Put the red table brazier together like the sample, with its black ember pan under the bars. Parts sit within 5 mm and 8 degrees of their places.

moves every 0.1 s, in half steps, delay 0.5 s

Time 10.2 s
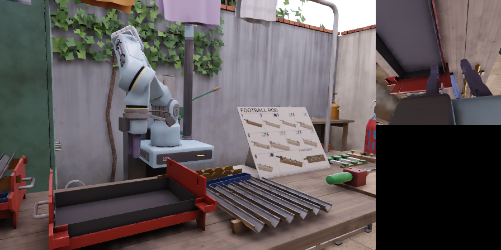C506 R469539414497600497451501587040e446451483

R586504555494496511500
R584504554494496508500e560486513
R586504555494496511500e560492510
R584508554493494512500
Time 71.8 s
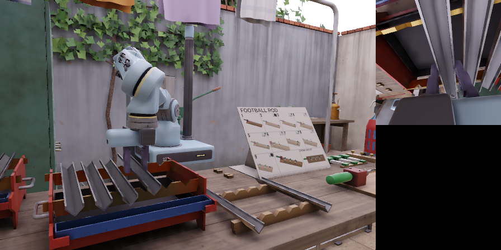C506 R474544393497600505412500453028e453473466

R500502500500500500505
R500500500
hold
R500496500
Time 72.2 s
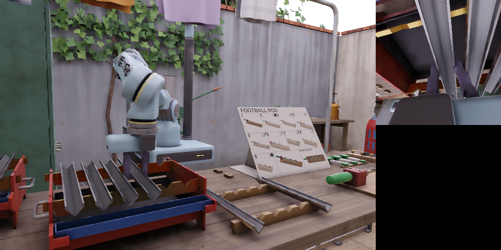C506 R474546393497600505412500453028e453474465

R502476501
R510452503500500500503
R536442512
R564448521e526464512
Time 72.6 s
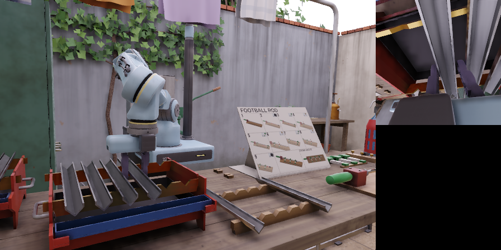C506 R474547393497600505412500453033e453475465

R588470529e528474509
R600492534498500499500
R603512536
R603518536498500499500
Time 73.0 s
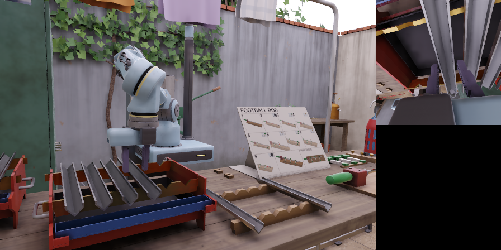C506 R475541393497600505412500453035e454472466

R603522536498500499500
R603522536498500499500e545504494
R600522534498502499500
R600524534
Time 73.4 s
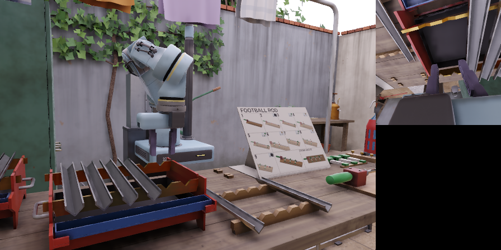C506 R493534399497600505412499453036e460465469

R602524535498500499500
R602522535
R602522535498500499500e561520496
R602524535498500499500e561526496
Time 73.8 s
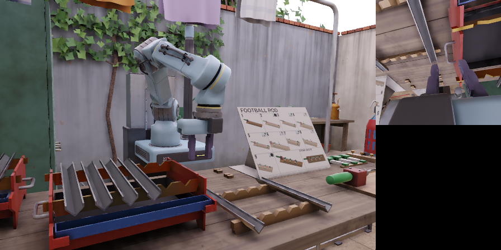C506 R515539407498600503412499453036e470464468

R599524535498500499500
R602526535497500498500
R600530534
R596536533
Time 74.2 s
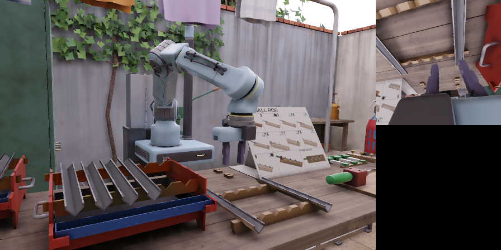C506 R538544414498600502411499454036e484467467

R578548527e562546504
R558554519e544548501
R531534509
R509510504
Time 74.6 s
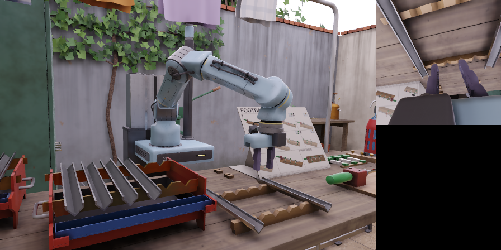C506 R560549422499600501411500454036e498472467

hold
R500500500
R500502500
R500518500
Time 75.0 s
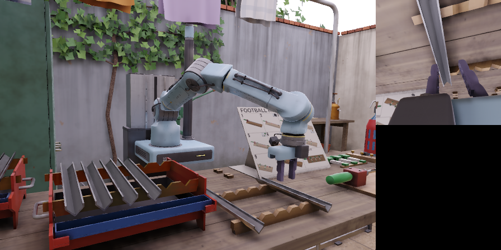C506 R578559428499600500411500454036e513482468

R500534500
R498538499
R497528498
R497516498498502499500
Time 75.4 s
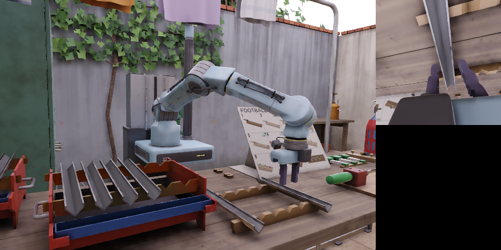C506 R579561428500600500411500454036e514483468

hold
hold
hold
R500500500500500500464
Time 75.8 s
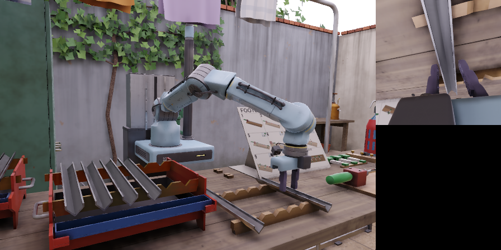C506 R579566428500600500411500454036e514486467

hold
hold
hold
hold
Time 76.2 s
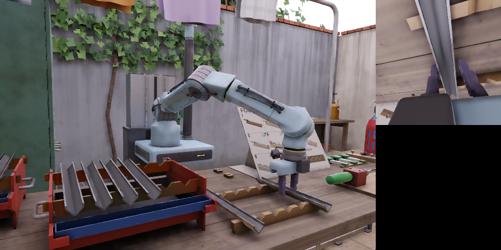C506 R579569428500600500411500454036e514487467

hold
R500496500
R500482500
R496464499
